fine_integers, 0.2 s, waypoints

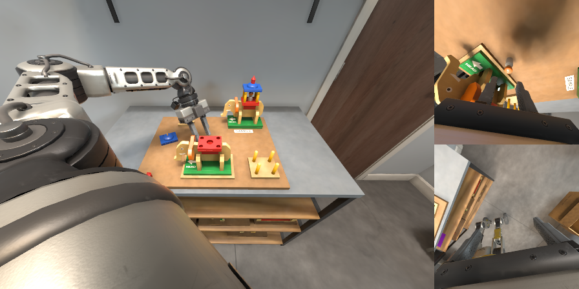R 368 -285 1159, 0 0 -100, 0 -100 0, 110. L 361 387 952, -1 -45 -89, 100 -2 0, 40. Base. Head 44 45. Camera 98 56 1320, 51 49 -71, 69 -72 0
36777,-28476,115940,-31393,-14,4,11000,36121,38712,95182,19812,19430,-4767,4043,0,0,0,7684,7844

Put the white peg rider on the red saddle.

36732,-28518,115915,-31395,-15,7,11000,36121,38712,91682,19807,19447,-4753,4043,-3,0,2,7679,7845
